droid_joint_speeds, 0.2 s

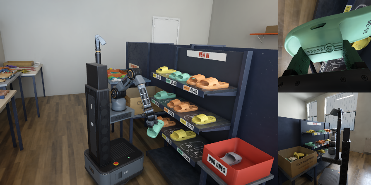R joints 86 39 113 42 41 -47, 169 -396 662, 43 10 -90, 86 26 44, 70. Torso joints 327. Base. Camera -833 -1420 1375, 60 75 -27, 78 -62 3

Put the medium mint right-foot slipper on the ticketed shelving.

[0.22, 0.46, -0.45, 0.75, -0.60, 0.05, 0.36, 0.000, 0.000, 0.000, 0.00]
